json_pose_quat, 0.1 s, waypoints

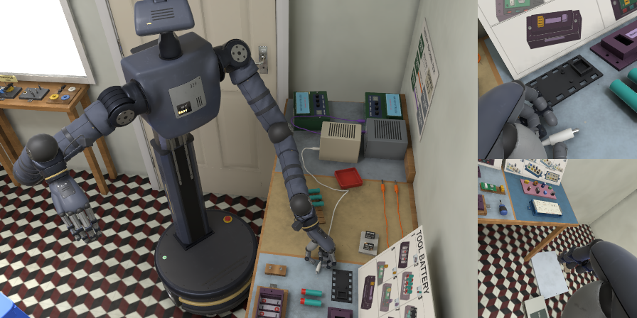R 379 -474 426, 0 0 -100, 100 0 0, 96, tips 15 -12 123, 21 106 124, 4 106 125, -13 107 122, -28 104 102. L 675 99 13, 17 -39 -91, -86 -50 6, 11, tips 17 -29 107, 17 -65 108, 6 -44 74, -10 -41 66, -21 -40 59. Base. Camera 1248 -531 1311, -62 39 -68, 59 81 -7
{"right": {"position": [0.379, -0.474, 0.426], "rotation": [0.000, -0.707, -0.707, 0.000], "gripper": 0.096, "thumb": [0.015, -0.012, 0.123], "index": [0.021, 0.106, 0.124], "middle": [0.004, 0.106, 0.125], "ring": [-0.013, 0.107, 0.122], "little": [-0.028, 0.104, 0.102]}, "left": {"position": [0.675, 0.099, 0.013], "rotation": [0.130, 0.850, -0.480, 0.173], "gripper": 0.011, "thumb": [0.017, -0.029, 0.107], "index": [0.017, -0.065, 0.108], "middle": [0.006, -0.044, 0.074], "ring": [-0.010, -0.041, 0.066], "little": [-0.021, -0.040, 0.059]}, "base": [0.000, 0.000, 0.000]}

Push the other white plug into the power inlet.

{"left": {"position": [0.678, 0.099, 0.002], "rotation": [0.127, 0.857, -0.468, 0.175], "thumb": [0.017, -0.028, 0.108], "middle": [0.006, -0.044, 0.073], "ring": [-0.010, -0.040, 0.065], "little": [-0.022, -0.040, 0.059]}}
